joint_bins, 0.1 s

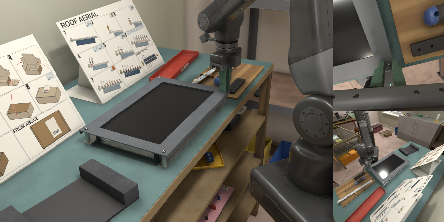R joints -17 24 104 0 51 169, 445 51 58, 0 0 -100, 47 -88 0, 15. Torso joints 354. Base. Camera -507 599 549, 83 -30 -47, -36 -93 -4

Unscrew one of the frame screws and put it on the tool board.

128 128 128 128 128 128 0 128 128 128 128
